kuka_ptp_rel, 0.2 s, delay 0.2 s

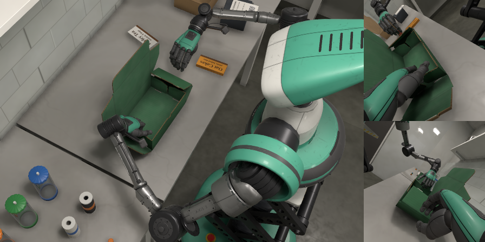R joints 40 60 -45 85 134 -71 -90, 451 -211 89, 0 50 -87, 3 87 50, 21, tips 15 29 124, 21 65 126, 4 65 126, -12 66 121, -27 68 109. L joints 40 38 -35 97 73 -87 -57, 468 157 62, 5 14 -99, 1 99 14, 0, tips 64 -96 80, 23 -81 105, 4 -84 111, -13 -78 106, -32 -69 91. Torso joints 283. Base. Camera 70 706 1321, 19 -48 -85, -89 -46 6

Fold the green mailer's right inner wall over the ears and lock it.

R: PTP_REL {A1 -0.77, A2 -1.97, A3 0.88, A4 0.57, A5 1.78, A6 0.67, A7 0.28}
R: GRIP(21.3)
L: PTP_REL {A1 -0.03, A2 0.03, A3 0.03, A4 -0.02, A5 0.04, A6 0.02, A7 -0.06}
